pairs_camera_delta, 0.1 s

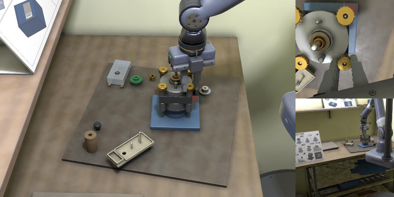R 113 -35 1249, 2 75 66, 97 -18 18, 22. Camera 942, -2 -76 -65

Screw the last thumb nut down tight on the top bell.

position x=+1 y=+0 z=+0 rotation rx=+0.5 ry=+16.3 rz=+14.0 grip=-22
